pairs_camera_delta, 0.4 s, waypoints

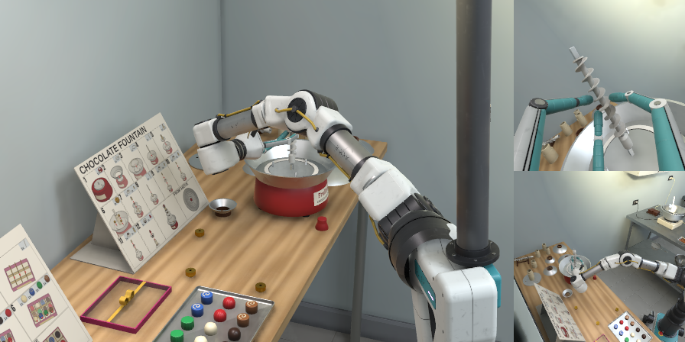R 89 -118 2296, 67 -30 68, 39 92 2, 27, tips 0 -18 198, 21 13 200, -15 7 198. Base. Camera 1078, 0 -91 -42

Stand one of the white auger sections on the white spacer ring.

position x=+1 y=+3 z=+1 rotation rx=+0.4 ry=+0.7 rz=+0.8 grip=-15 thumb thumb_x=+0 thumb_y=+6 thumb_z=-1 index index_x=-13 index_y=-8 index_z=-4 middle middle_x=+7 middle_y=+0 middle_z=-1 | base forward=+0 left=+0 turn_left=+0.0
